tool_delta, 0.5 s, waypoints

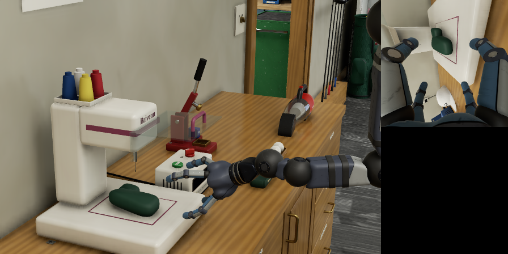R 2 649 1455, -77 47 42, -5 63 -78, 131, tips 0 -74 147, 73 0 147, 0 72 147, -74 0 147. Base. Camera 807, 0 31 95, 100 -1 0

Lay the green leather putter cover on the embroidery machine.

R506507469500500500499i500499500m499500500r500500500
